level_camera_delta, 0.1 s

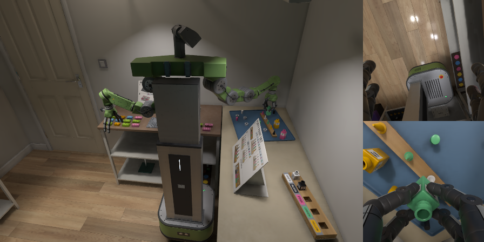R 673 938 1599, 2 100 5, -73 -2 68, 8, tips 19 -12 146, 18 12 146, -18 10 146, -18 -11 145. L -557 896 1389, 0 100 0, 46 0 89, 126, tips 18 74 147, 18 -74 147, -18 -74 147, -18 74 147. Base. Camera 1061, -3 54 84, 100 5 0

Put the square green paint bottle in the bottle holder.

R500499499500500500492t499517492i500476488m500478489r500521489 L500500499500500500500 B479502500
